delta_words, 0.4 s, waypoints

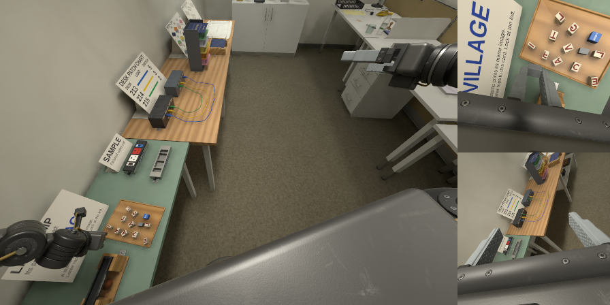R 314 205 419, -46 36 81, 87 37 33, 110. L -485 698 146, -26 90 34, 96 29 -2, 21. Camera 844, 0 80 60, 100 0 0

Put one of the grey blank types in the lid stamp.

R right 0 tipaway 0 L right 27 down 3 near 70 tipnear 11 tipright 7 close 4
